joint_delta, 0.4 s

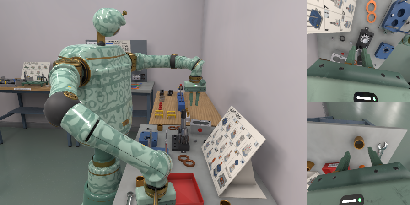R joints 83 54 -114 77 -99 69 -124, 457 -386 83, -6 11 -99, -83 -56 -1, 54. L joints 89 52 -86 108 126 -113 27, 433 250 280, 0 0 -100, -92 -40 0, 19. Torso joints 468. Base. Camera 657 -895 621, -36 89 -28, 93 37 0

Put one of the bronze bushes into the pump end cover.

R498504502495503499504500
